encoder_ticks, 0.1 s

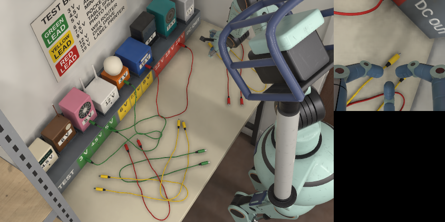R joints 34 40 118 -21 -20 77, 454 -308 38, 51 -26 -82, -4 -96 28, 22, tips 0 -19 133, 17 10 132, -17 9 133. Torso joints 287. Base. Camera -164 806 1541, 34 -41 -84, -83 -55 -7
2437,2503,3396,1814,1815,2921,22,0,-19,133,17,10,132,-17,9,133,287,0,0,2048

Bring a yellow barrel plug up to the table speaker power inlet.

2435,2533,3354,1806,1826,2932,22,0,-18,133,17,10,132,-17,10,133,287,0,0,2048
